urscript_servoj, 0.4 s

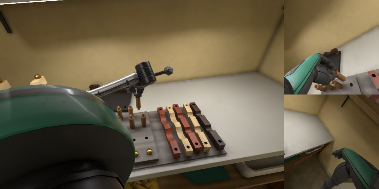R joints 84 35 -51 115 58 -111 61, 464 -93 333, 0 0 -100, 100 0 0, 96, tips 15 -12 123, 21 106 124, 4 106 125, -13 107 122, -28 104 102. L joints -25 63 33 129 22 -109 86, 342 526 156, 3 19 -98, -19 -96 -19, 4, tips 15 -37 124, 24 -57 126, 7 -55 126, -10 -41 59, -21 -41 54. Torso joints 297. Base. Head 56 33. Camera 83 73 519, 44 69 -57, 82 -57 -6
servoj([1.4745, 0.6105, -0.8895, 2.0122, 1.0178, -1.9302, 1.0704]) # right
rq_move(0) # right
set_thumb([0.015, -0.012, 0.123]) # right
set_index([0.021, 0.106, 0.124]) # right
set_middle([0.004, 0.106, 0.125]) # right
set_ring([-0.013, 0.107, 0.122]) # right
set_little([-0.028, 0.104, 0.102]) # right
servoj([-0.4341, 1.1061, 0.5673, 2.2502, 0.3836, -1.8966, 1.5060]) # left
rq_move(245) # left
set_thumb([0.015, -0.037, 0.124]) # left
set_index([0.024, -0.057, 0.126]) # left
set_middle([0.007, -0.055, 0.126]) # left
set_ring([-0.010, -0.041, 0.059]) # left
set_little([-0.021, -0.041, 0.054]) # left
set_torso([0.297])
set_base([0.000, 0.000, 0.0000])
set_head([0.9690, 0.5698])

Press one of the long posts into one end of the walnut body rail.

servoj([1.4734, 0.6109, -0.8899, 2.0129, 1.0171, -1.9296, 1.0707]) # right
servoj([-0.4706, 1.0416, 0.8129, 2.1178, 0.3786, -1.8713, 1.3118]) # left
rq_move(255) # left
set_thumb([0.015, -0.044, 0.122]) # left
set_index([0.023, -0.053, 0.124]) # left
set_middle([0.006, -0.052, 0.124]) # left
set_base([0.000, 0.000, 0.0001])
